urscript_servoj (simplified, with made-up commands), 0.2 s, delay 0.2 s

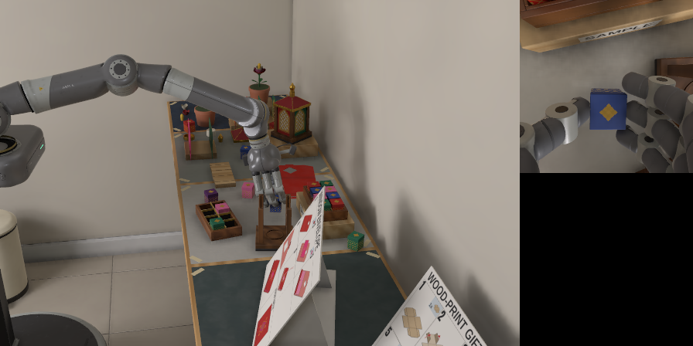R joints -19 74 -40 46 22 64 70, 877 32 81, 25 -7 -96, -14 -99 4, 32, tips 0 -27 175, 30 23 177, 0 28 179, -30 22 177. Torso joints 793. Base. Camera 775 -1816 1087, 3 89 -45, 100 -3 0
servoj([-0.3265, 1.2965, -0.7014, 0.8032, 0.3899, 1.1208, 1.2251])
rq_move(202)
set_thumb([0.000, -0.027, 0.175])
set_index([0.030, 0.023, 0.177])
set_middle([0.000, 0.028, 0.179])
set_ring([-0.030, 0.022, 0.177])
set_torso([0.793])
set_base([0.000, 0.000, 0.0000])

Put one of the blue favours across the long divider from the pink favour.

servoj([-0.4296, 1.0339, -0.6565, 1.2682, 0.4658, 0.9167, 0.9531])
rq_move(226)
set_thumb([0.000, -0.022, 0.174])
set_middle([0.000, 0.022, 0.177])
